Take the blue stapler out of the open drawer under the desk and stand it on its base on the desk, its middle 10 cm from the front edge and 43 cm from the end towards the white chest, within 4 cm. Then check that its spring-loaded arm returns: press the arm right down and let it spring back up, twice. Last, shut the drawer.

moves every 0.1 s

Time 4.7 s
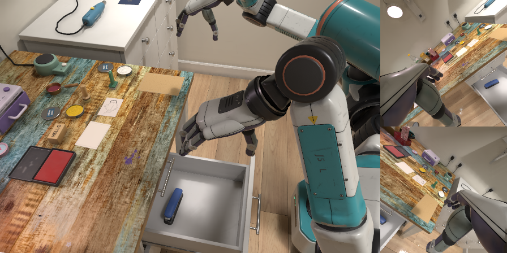C547 R505620457500600500403500523093t515490622i521603619m504605623r487605619l472601598e564624505 L510604334500600500597500477093t515510622i521397619m504395623r487394619l472398598e561622291

hold
R500499500 L499505503t500496500i500503501m500504500r500504500l500502501
L497513506499500500500t500493500i500506502m500507500r500507500l500505503e506503497
L494524511498499499500t500490500i500509503m500510500r500510500l500507504e509505494
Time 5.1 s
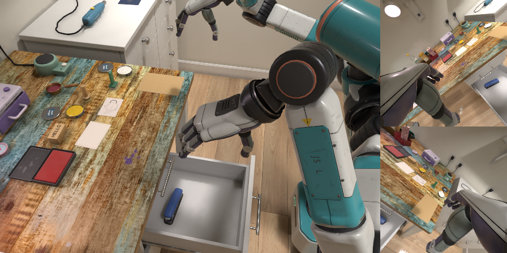C547 R505620457500600500403500523093t515490622i521603619m504605623r487605619l472601598e564624505 L509608336500600499597499477089t515504622i521401620m504400623r488400620l472402600e562623290

L492534516497498499500t500490500i500510503m500511500r500510500l500506503e507507495
L490543519496499498500t500494500i500501500m500501500r500506500l501504502
L491547520497499498500t500490500i500505501m500503500r500506500l501505502
R501500500 L492549520497499499500t499500500i500502500r500501500l500501500
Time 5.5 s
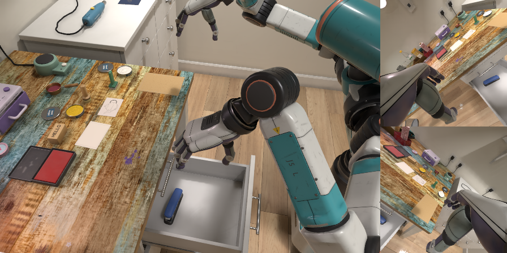C547 R505620457500600500403500523093t515490622i521603619m504605623r487605619l472601598e564624505 L505628344503600493598496479072t515494622i521408622m504406623r488409620l472409603e564628288

L493549520498500499500t500498500i500505501m500505500r500503500l500502501
L494549520498500499500i500504501m500501500l500502501
L496550519t501488499i500510501m500503500
L497550518t500501500i500501500m500502500l500501500
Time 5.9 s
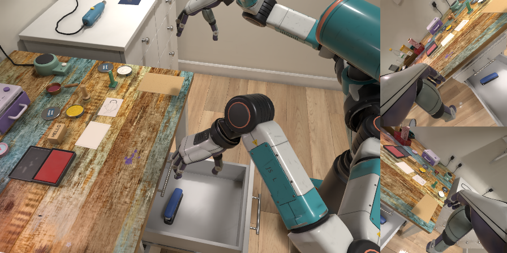C547 R505620457500600500403500523093t515490622i521603619m504605623r487605619l472601598e564624505 L502650353504599490598494480061t515489622i521416623m504410623r488411620l472411604e564633288

L498550518500501500500t499500500i500499500m500501500
L498550518t500504500i500496500m500501500
L499550517500501500500m500501500
L499551516501501501500t500501500
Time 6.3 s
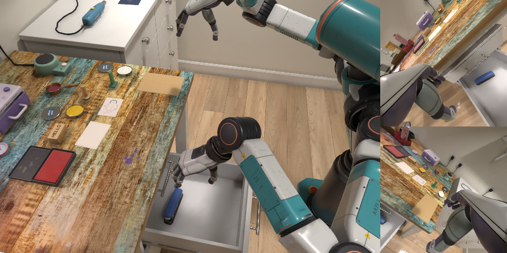C547 R505620457500600500403500523093t515490622i521603619m504605623r487605619l472601598e564624505 L501673361504599490597494478066t515493622i521412623m504411623r488411620l472411604e563640288

L499551517
L500550517501501501500
L500550517502502502500
L500551516503502502500e496516506
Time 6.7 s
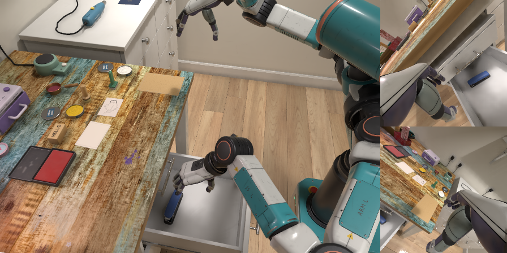C547 R505620457500600500403500523093t515490622i521603619m504605623r487605619l472601598e564624505 L501696368502600492597496476066t515493622i521412623m504412623r488411620l472410604e561648291

L500551516503502502500
L499550516503502503500
L499551516503501503500
L499551516503501504500
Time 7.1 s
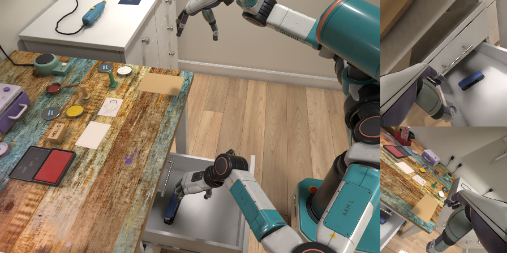C547 R505620457500600500403500523093t515490622i521603619m504605623r487605619l472601598e564624505 L501719376499600497596500474066t515493622i521412623m504412623r488411620l472410604e559657295

L499550517503502505500
L497549517504503506500e497526514
L494549518504503506500e497527517
L490545519504502507500e498529519
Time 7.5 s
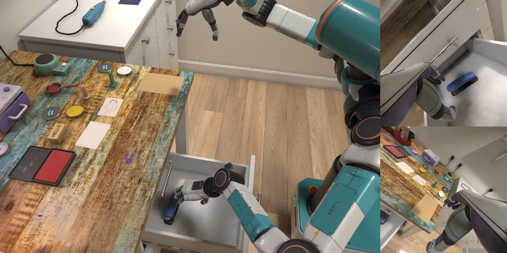C547 R505620457500600500403500523093t515490622i521603619m504605623r487605619l472601598e564624505 L499739383492600502595508470066t515493622i521412623m504412623r488411620l472410604e557670301

L487538518503502507500
L486527514502502506500
L488516510502501505500
L493508505501500504500
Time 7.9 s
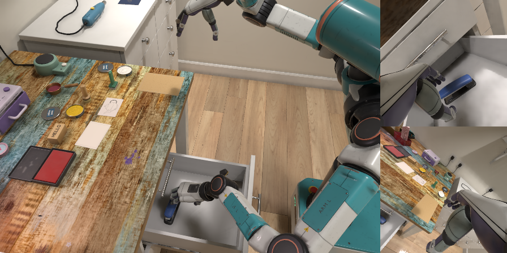C547 R505620457500600500403500523093t515490622i521603619m504605623r487605619l472601598e564624505 L493753390483598506593518468066t515493622i521412623m504412623r488411620l472410604e557679309

L497502502
hold
hold
R500499500 L500499500
R501499501
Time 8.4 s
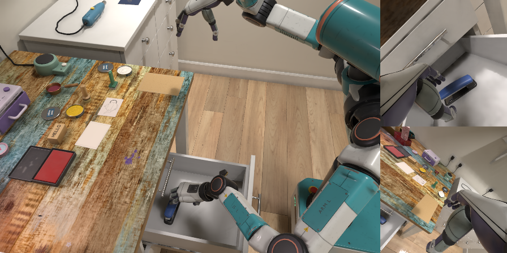C547 R505620457500600500403500523093t515490622i521603619m504605623r487605619l472601598e563624505 L493753390482598506593519468066t515493622i521412623m504412623r488411620l472410604e557680309

hold
L500499501
hold
R500500499 L500499499
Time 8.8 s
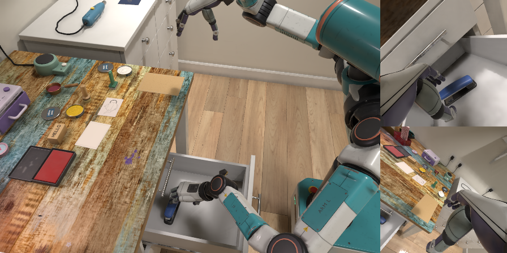C547 R505620457500600500403500523093t515490622i521603619m504605623r487605619l472601598e564624505 L493753391482598506593519468066t515493622i521412623m504412623r488411620l472410604e557681310

hold
L501499500
L499500501
L493506505500501499500
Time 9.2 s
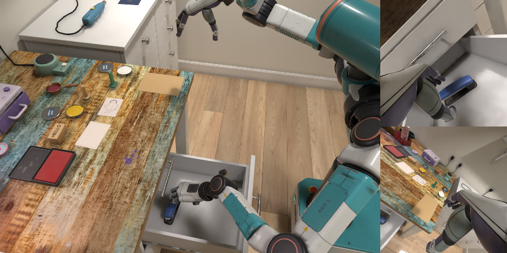C547 R505620457500600500403500523093t515490622i521603619m504605623r487605619l472601598e563624505 L493753391482598506593519468066t515493622i521412623m504412623r488411620l472410604e557681310

R500499500 L487512509500501498500t500498500i500501500m500502500r500501500l500502501
L482517512499502498500t500495500i500504500m500505500r500504500l500504501
L480520513499502497500r500504500l500504501
L484521510498501495500i500504500m500505500r500504500l500503501
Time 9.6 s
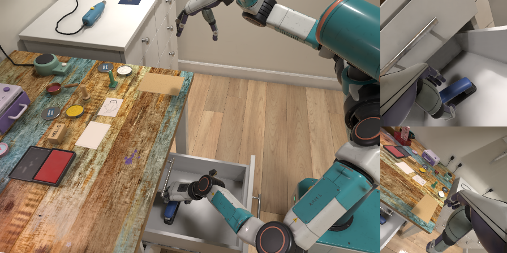C547 R505620457500600500403500523093t515490622i521603619m504605623r487605619l472601598e563624505 L485762396487599505593514465058t515489622i521416623m504416623r488415620l472415605e552684318

L488518506498501494500t500498500i500503500r500504500l500500501e485499520
L491515503498501494500
L494511502498500495500t500501500i500501500l500502500
L497505501t500495499i500504500m500502499
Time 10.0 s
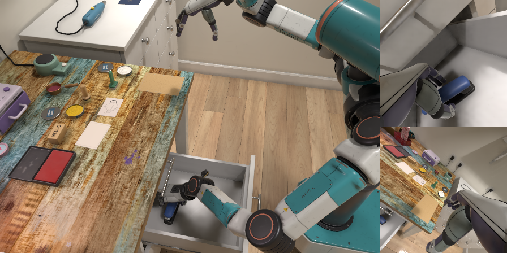C547 R505620457500600500403500523093t515490622i521603619m504605623r487605619l472601598e563624505 L481768398495600502593505464054t515488622i521418623m504418623r488418620l472416606e547684326

Lt500501500i500501500m499500500l500501500
Lt500499500m500501500
Li500501500m500502500r500502500l500495499
Lt500496500i500505500m500505500r500505500l500498500
Lt500493500i500509500m500508500r500508500l500503501
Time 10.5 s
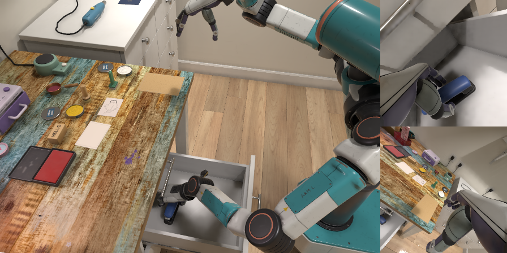C547 R505620457500600500403500523093t515490622i521603619m504605623r487605619l472601598e563624505 L481768398495600502593505464049t515485622i521421623m504421623r488420620l472413605e547684326

Lt500490500i500511500m500510500r500510500l501508502
Lt500491500i500507500m500511500r500511500l501510502
Li500506500m500505500r500506500l500510502
Lt500503500r500506500l500511501
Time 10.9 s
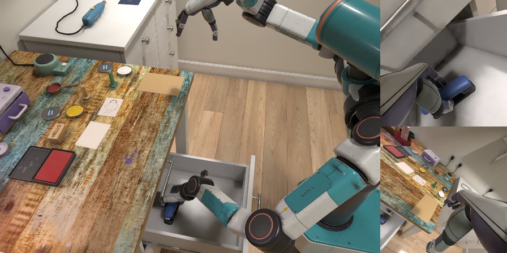C547 R505620457500600500403500523093t515490622i521603619m504605623r487605619l472601598e563624505 L481768398495600502593505464033t515479623i521431623m504431623r488431620l472424607e547684326

L501500500t501495498i500508499m500503499r500502499l500511500
Lt501486495i499511497m500505498r500503499l500509500
Lt502479493i499512497m500506498r500503499
Lr500502500
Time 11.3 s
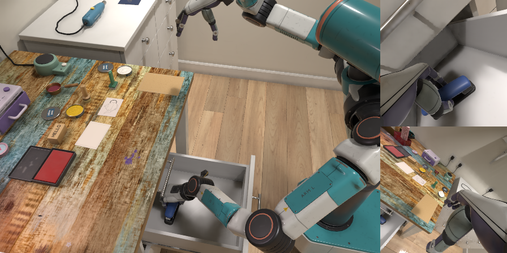C547 R505620457500600500403500523093t515490622i521603619m504605623r487605619l472601598e563624505 L481768398495600502593505464031t515478621i521433623m504433623r488433619l472435608e547684326

R501499500 Lt501479494i500514497m501507498l501502500
Li500515497
Lr500503499l501503500
Ll500503500
L502498500
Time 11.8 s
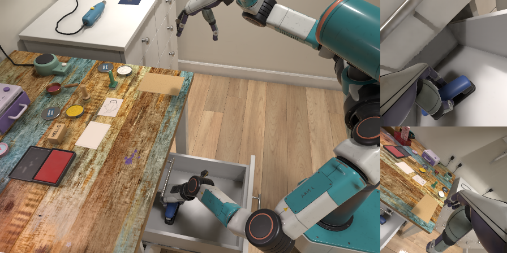C547 R505620457500600500403500523093t515490622i521603619m504605623r487605619l472601598e563624505 L481768397495600502593505464030t516478621i521433623m504433623r487434619l472437608e547684326

L507492499
L515485497
L526478493499500498500
L534472491499500496500
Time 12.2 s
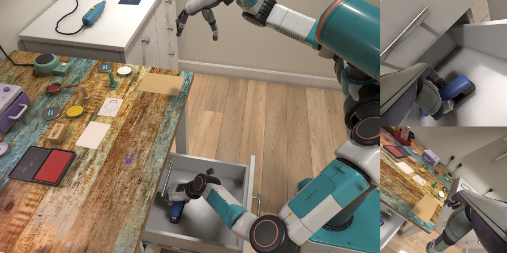C547 R505620457500600500403500523093t515490622i521603619m504605623r487605619l472601598e563624505 L488763396496600501593504464030t516479622i521433623m504434623r487434619l472438608e549681320

L532463489499500497500
L526456489499500498500e505475473
L518450490t500480494r500501500l500500499e502472476
L512447491e502472479
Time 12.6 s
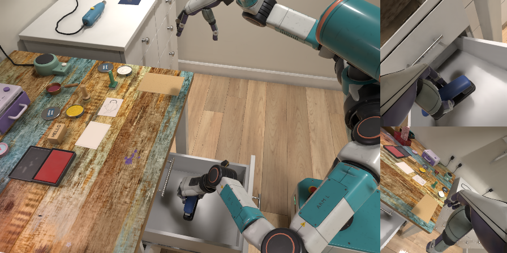C547 R505620457500600500403500523093t515490622i521603619m504605623r487605619l472601598e563624505 L500744391499600500594501465030t516479622i521433623m504434623r487434619l472438608e552672308

L508445491500500499500
L505444492t500479494l500498500
L503444492
L502444492500499499500
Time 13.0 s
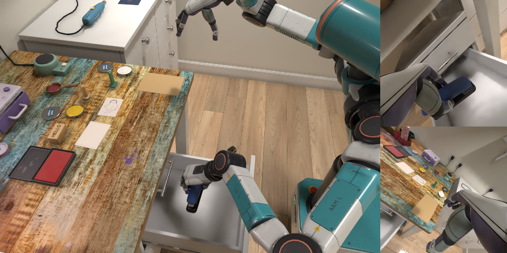C547 R505620457500600500403500523093t515490622i521603619m504605623r487605619l472601598e563624505 L503721387499600500594501465030t515479622i521434623m504433623r487433619l472436607e554661300

L502444492e501474490
L501444492e501474491
R501499500 L500444491500499500500e502476492
L499445491e501478495
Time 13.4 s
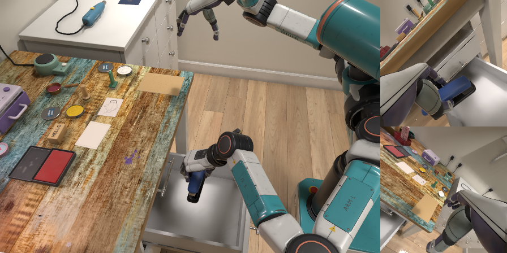C547 R506620457500600500403500523093t515490622i521603619m504605623r487605619l472601598e564624505 L504697383500600500594500466030t515479622i521434623m504433623r487433619l472435608e555650296

L497444491500499500500e500479497
L494444490e499480498
L490446491e496481502
L487447492
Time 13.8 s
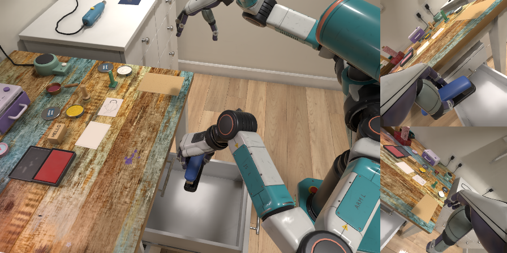C547 R505620457500600500403500523093t515490622i521603619m504605623r487605619l472601598e564624505 L501673379500600500594500467030t515479622i521434623m504433623r487433619l472435608e554641295

L482448493
L475452493
L467458494
L461464495
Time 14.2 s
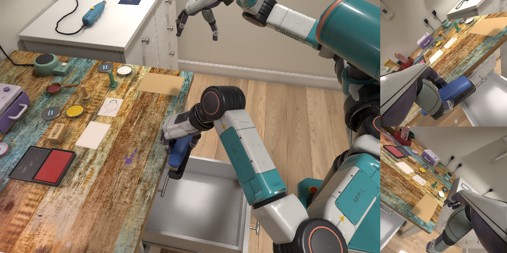C547 R505620457500600500403500523093t515490622i521603619m504605623r487605619l472601598e564624505 L490652376500600501594500467030t515479622i521434623m504433623r487433619l472435608e549635300

L454473497499501501500e480489522
L450483499499502501500e480491524
L448494500500502501500e480496526
L450505501501501502500e483501523
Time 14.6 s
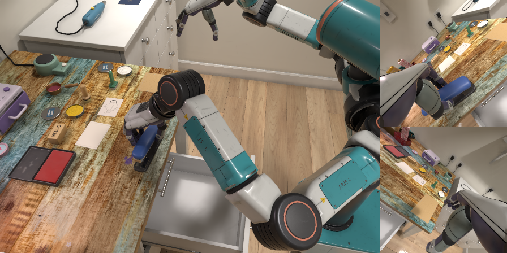C547 R505620457500600500403500523093t515490622i521603619m504605623r487605619l472601598e564624505 L468644376501600500593499464030t515479622i521434623m504433623r487433619l472435608e539632311

L462517501501500504500
L475523501501500506500
L487521501
L495517501
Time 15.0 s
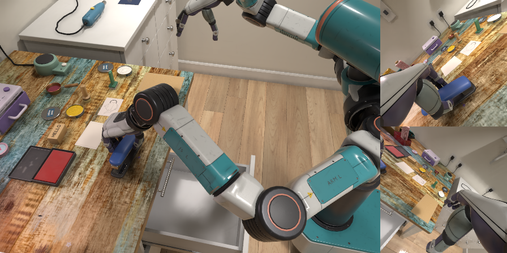C547 R505620457500600500403500523093t515490622i521603619m504605623r487605619l472601598e563624505 L455652377496600502593505464030t515479622i521434623m504433623r487433620l472435608e537635315

L499513500
L501509500
L501504500t500479494m499506498r501503499
L501502500
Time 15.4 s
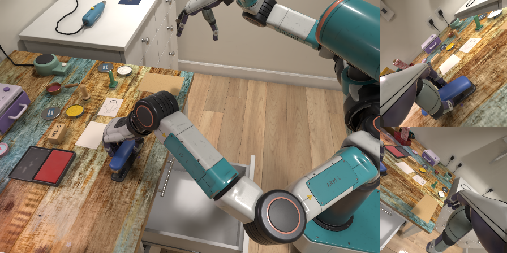C547 R505620457500600500403500523093t515490622i521603619m504605623r487605619l472601598e563624505 L455656377495600502593505464030t515479622i521434623m504433623r487433620l472435608e537637315

hold
hold
L500499500
Lt501480495r500502500
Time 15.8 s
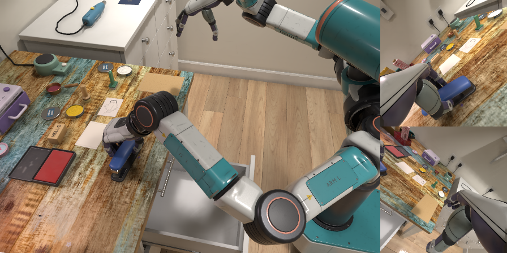C547 R505620457500600500403500523093t515490622i521603619m504605623r487605619l472601598e563624505 L455656377495600502593505464030t515479622i521434623m503433623r488433619l472435608e537637315

hold
R500499500 L501499499
R501499500 L500499500
R501499500
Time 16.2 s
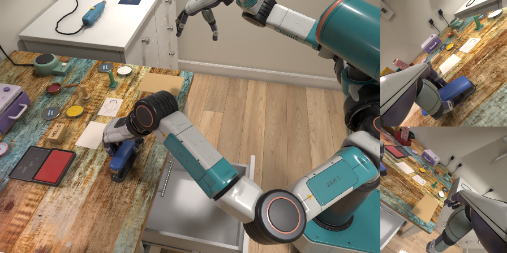C547 R505620457500600500403500523093t515490622i521603619m504605623r487605619l472601598e563624505 L455656377495600502593505464030t515479622i521434623m503433623r488433620l472435608e537637315

hold
hold
Lt501481495i499512498r500503499
Lt500491498i500505499m500502499r500501500
Lt501500500i501500500m500499500r500499500
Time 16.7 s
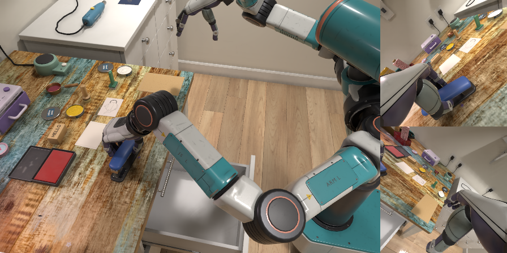C547 R505620457500600500403500523093t515490622i521603619m504605623r487605619l472601598e563624505 L454656377495600502593505464032t515480622i521434623m503433623r488433620l472435608e537637315

Lt500501500i500499500l500499500
Li500499500m500499500r500499500
Lt500500499i500498500m500499500r500498500l500498500
Lt500501500i500496500m500498500r500497500l500497500
L501500499t500504500i500493500m500493500r500493500l500494500
Lt501507500i500489499m500490500r500490500l500488499
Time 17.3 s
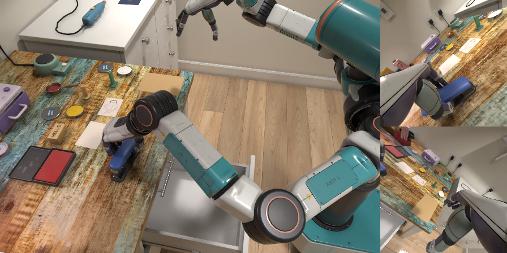C547 R505620457500600500403500523093t515490622i521603619m504605623r487605619l472601598e563624505 L455656377495600502593505464039t514483622i521429623m503430623r488429620l472431608e537637315

Lt501504500i500492499m501491500r500491500
Lt500501500m501495500
Lt500497500i500499500
Ll501500500
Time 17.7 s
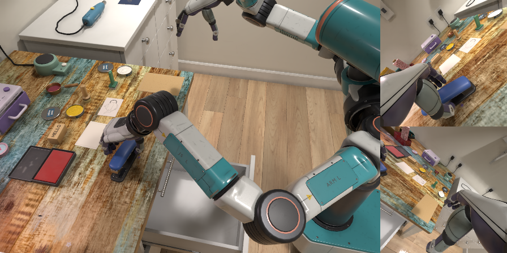C547 R505620457500600500403500523093t515490622i521603619m504605623r487605619l472601598e563624505 L455656377495600502593505464050t515486622i521421623m504421623r488420620l472421607e537637315

L501496500
L501490500
L502481498
L502474496
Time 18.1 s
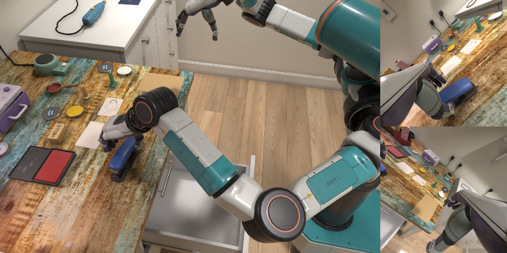C547 R505620457500600500403500523093t515490622i521603619m504605623r487605619l472601598e563624505 L455652376495600502593505464048t515484622i521421623m504421623r488420620l473422607e537636315

L507477486
R501499500 L512486474
L512500472
R500500500 L508510481
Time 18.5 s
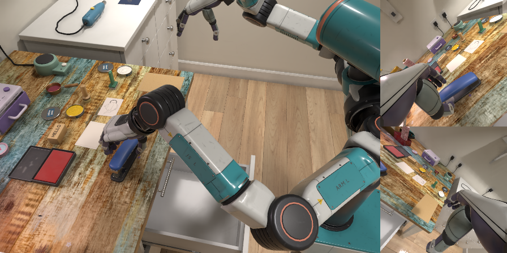C547 R506620457500600500403500523093t515490622i521603619m504605623r487605619l472601598e564624505 L459646367495600502593505464048t515484622i521421623m504421623r488420620l473422607e541634309

R500500501 L504515490
R500499500 L501518496
L500519500
L501517501
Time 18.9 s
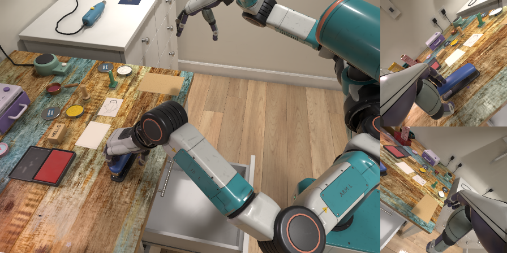C547 R505620457500600500403500523093t515490622i521603619m504605623r487605619l472601598e563624505 L459653365495600502593506464048t515484622i521421623m504421623r488420620l473422607e543638306

L501512501
L501509501
L500502501e499496501
L500492501i501501500
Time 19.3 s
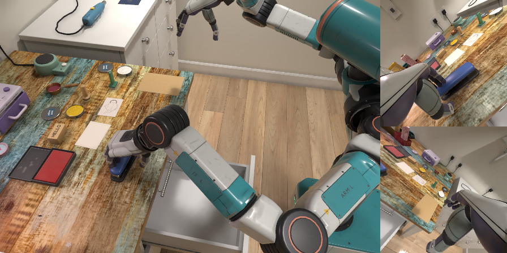C547 R505620457500600500403500523093t515490622i521603619m504605623r487605619l472601598e563624505 L459654365494600502593507464049t515484622i520420623m504421623r488420620l473422607e544638305

L501482501
L501477500
L500482500
L500491501
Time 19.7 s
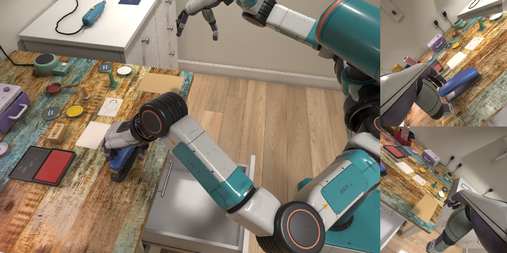C547 R505620457500600500403500523093t515490622i521603619m504605623r487605619l472601598e563624505 L459647365495600502593506464048t515484622i521421623m504421623r488420620l473422607e542634307

L501501500
L501508500
L500514500
L500518500
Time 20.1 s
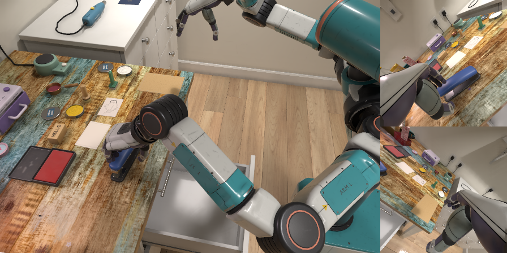C547 R505620457500600500403500523093t515490622i521603619m504605623r487605619l472601598e563624505 L460650365495600502593505464048t515484622i521421623m504421623r488420620l473422607e542636307

L500518500
L501517500
L501513501
hold
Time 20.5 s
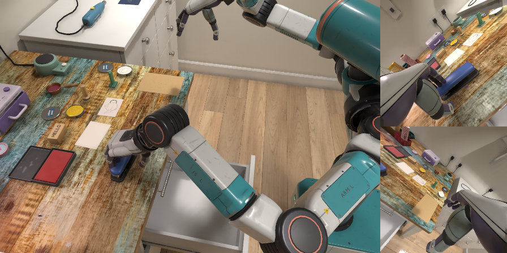C547 R506620457500600500403500523093t515490622i521603619m504605623r487605619l472601598e563624505 L460654365493600502593507465049t515484622i521421623m504421623r488420620l473422607e544638305

L500502500
L500492500
L500482501
L501476500
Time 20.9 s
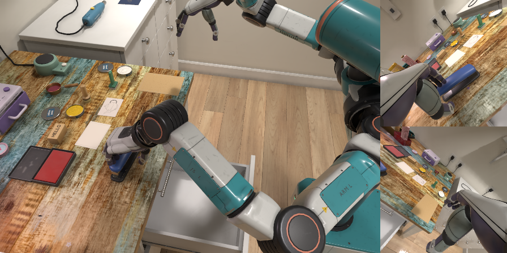C547 R505620457500600500403500523093t515490622i521603619m504605623r487605619l472601598e563624505 L459651365495600502593506464048t515484622i521421623m504421623r488420620l473422607e543637307

L501477500e497487504
L500480500
L501487500
hold
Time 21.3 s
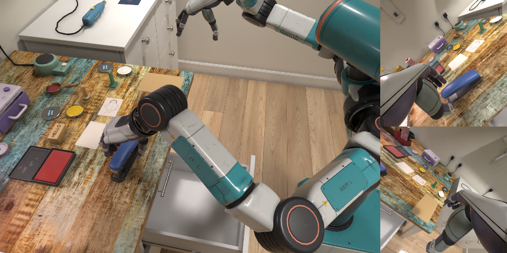C547 R505620457500600500403500523093t515490622i521603619m504605623r487605619l472601598e563624505 L460643365495600502593505464048t515484622i521421623m504421623r488420620l473422607e541632308

L500498500
L500499500
Li500501500r500501500l499506501
L507503498501502501500t500496500i500504500m500504500r500505500l499511501
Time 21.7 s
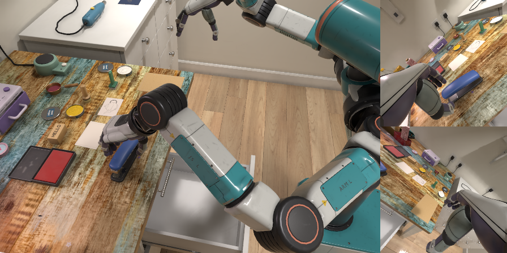C547 R505620457500600500403500523093t515490622i521603619m504605623r487605619l472601598e563624505 L459642365495600502593505464048t515484622i521421623m504421623r488420620l473423607e541632308

L515507495503504503500t500493500i500507500m500508500r500508500l499511501
L525513491505507506500t500490500i500510500m500510500r500510500l500507500
L535519491506509508500t500490500i500511500m500511500r500511500l500504500
L543523490507510509500t500490500i500510500m500510500r500506500
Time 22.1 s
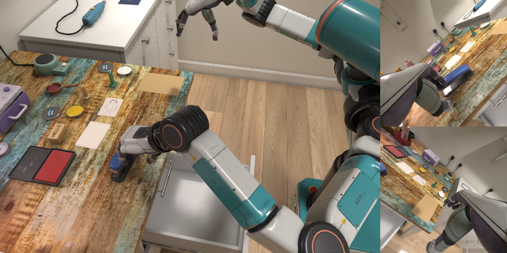C547 R505620457500600500403500523093t515490622i521603619m504605623r487605619l472601598e563624505 L470648362487599509588515456028t515475622i521432623m504431623r488431620l473434608e553637296

L547526490507511509500t500495500i500504500m500505500r500506500
L547529491507510508500t500497500i500503500m500503500
L545532493506509507500t500500499i500501500
R500500499 L541537494506508506500t500494498i500504499m500503499
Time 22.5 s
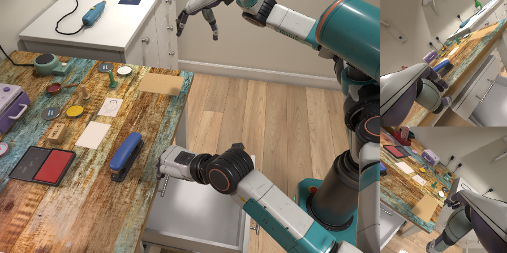C547 R505620457500600500403500523093t515490622i521603619m504605623r487605619l472601598e563624505 L489661358476595521578531446017t515470622i521437623m504437623r488437620l472435608e579636280

L536542495506506504500t500499500i500501500m500501500
L532545495506505504500t500498500i500502500
L530547496506505504500t501493498i499504499m500502499e526491495
L530547496506504504500t500502501i500499500m500499500
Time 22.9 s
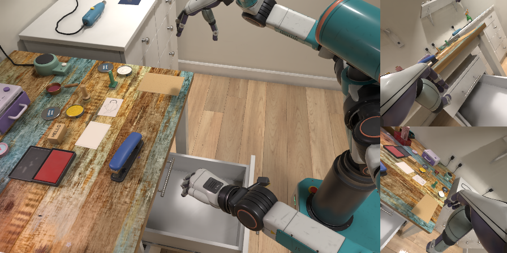C547 R505620457500600500403500523093t515490622i521603619m504605623r487605619l472601598e563624505 L504681356472591531570541442011t515466621i521440622m504439623r488437620l472435608e595630276

L530546497506503504500t500502501
R501499501 L532545496506502504500t499503502e511502498
L533544496505501505500e507504498
L535542496505500505500e500503500
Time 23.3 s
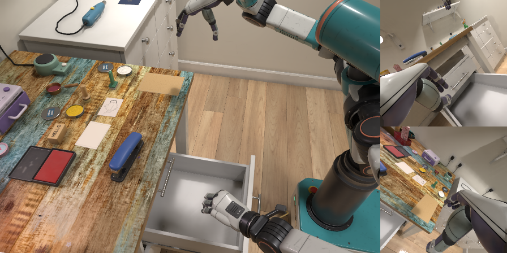C547 R505620457500600500403500523093t515490622i521603619m504605623r487605619l472601598e563624505 L518700354466585540565552444014t515467622i521438622m504438623r488437620l472435608e600630275

R500500500 L537542494505499504500e497504500
L538539494504500505500
L539538493504499505500
L541537493504498505500
